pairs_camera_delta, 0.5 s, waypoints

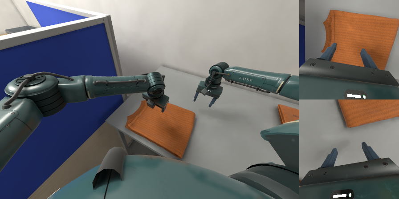R 309 14 640, 0 69 72, -86 -37 35, 76. L 33 32 563, 7 42 91, 83 48 -29, 75. Base. Head -15 46. Camera 564, 0 -70 -72

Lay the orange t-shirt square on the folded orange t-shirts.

R: position x=+0 y=+0 z=+0 | L: position x=-37 y=-10 z=-54 rotation rx=-19.0 ry=-5.6 rz=-0.3 | base forward=+0 left=+0 turn_left=+0.0
